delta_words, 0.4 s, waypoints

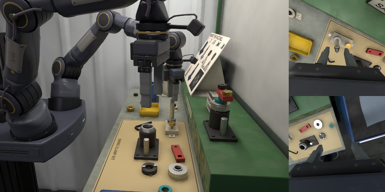R 18 159 493, 0 100 0, -31 0 -95, 82. L 116 302 918, 0 100 0, 26 1 -97, 42. Base. Camera 442, 0 31 95, 100 0 0

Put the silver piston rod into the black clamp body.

L left 1 down 15 ccw 4 B500500500
